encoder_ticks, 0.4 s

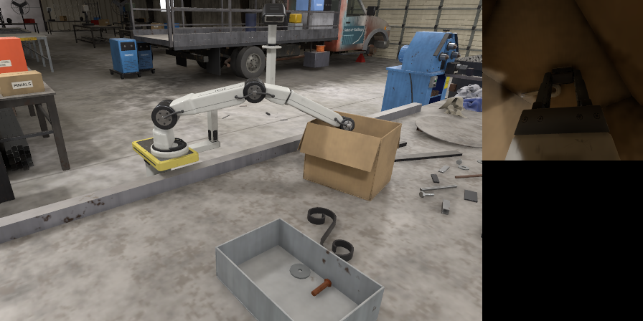R joints -53 69 46 -11 60 80, 524 497 940, 19 -3 -98, -37 -93 -5, 33. Camera 1178 -471 1488, -73 55 -41, 60 80 0
1445,2834,2573,1921,2729,2960,33

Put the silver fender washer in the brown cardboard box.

1445,2828,2575,1921,2732,2960,42
